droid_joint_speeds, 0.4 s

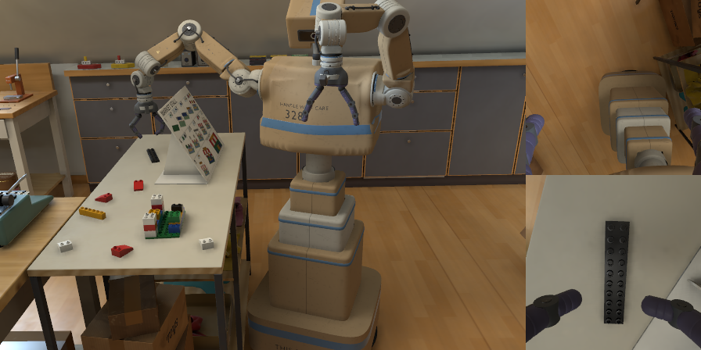R joints 26 131 -66 95 -49 34 -53, 100 -684 83, 1 0 -100, -65 76 0, 50, tips 0 -36 136, 0 31 131. L joints 155 -1 -129 77 -73 67 -114, 388 129 292, 0 0 -100, 0 -100 0, 126, tips 0 75 146, 0 -74 147. Torso joints 374. Base. Camera 1697 432 666, -86 -34 -38, -35 93 -3

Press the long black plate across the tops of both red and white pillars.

[0.12, -0.25, -0.26, 0.02, 0.18, -0.28, 0.04, 0.63, 0.000, -0.001, -0.001, 0.000, -0.001, 0.001, 0.00, 0.00, 0.00, 0.00, 0.00, 0.00, 0.00, 0.00, 0.000, 0.000, 0.000, 0.000, 0.000, 0.000, 0.000, 0.000, 0.000, 0.000]
